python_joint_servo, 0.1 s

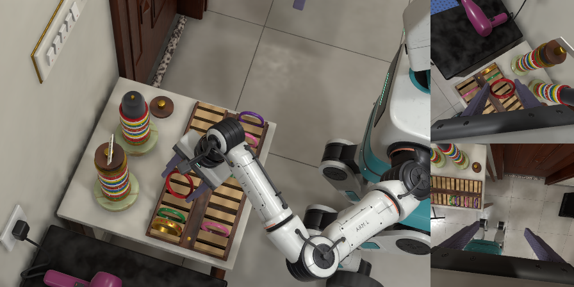R joints 150 12 -116 59 145 -113 45, 408 -109 397, 0 0 -100, 0 -100 0, 128. L joints 109 61 -87 94 84 -97 -80, 535 390 176, 33 13 -94, 89 -39 25, 70. Torso joints 216. Base. Camera 337 941 1531, 10 -45 -89, -94 -33 6
right.servo_j([2.626, 0.217, -2.019, 1.035, 2.533, -1.976, 0.781])
right.gripper.move(0.128)
left.servo_j([1.903, 1.061, -1.513, 1.637, 1.460, -1.698, -1.404])
left.gripper.move(0.070)
torso.move(0.216)
base.move(0.000, 0.000, 0.000)

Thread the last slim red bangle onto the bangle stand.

right.servo_j([2.626, 0.217, -2.020, 1.036, 2.533, -1.975, 0.782])
left.servo_j([1.917, 0.957, -1.532, 1.703, 1.271, -1.650, -1.421])
left.gripper.move(0.061)
